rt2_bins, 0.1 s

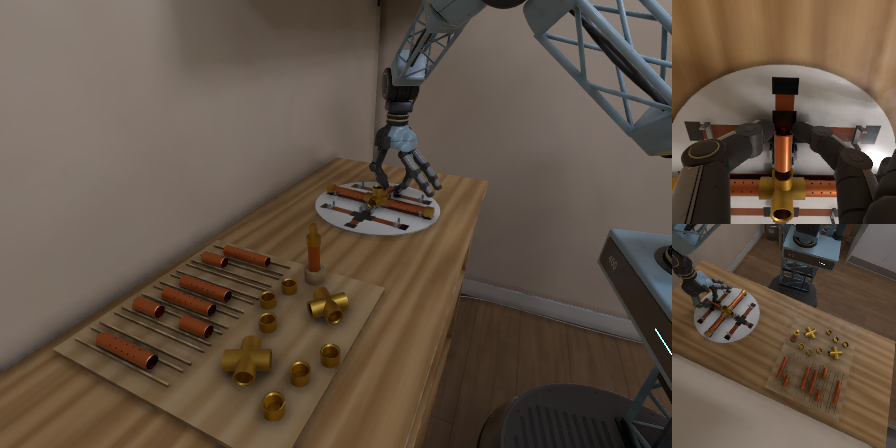R 630 -390 30, -1 1 -100, -96 28 1, 19, tips 0 -23 176, 30 124 157, 0 20 178, -30 124 157. Base. Camera 498 631 437, 25 -85 -47, -96 -29 1

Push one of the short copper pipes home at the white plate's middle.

0 128 127 128 127 127 127 239 128 129 128 128 128 128 128 127 128 128 128 128 128 128 128
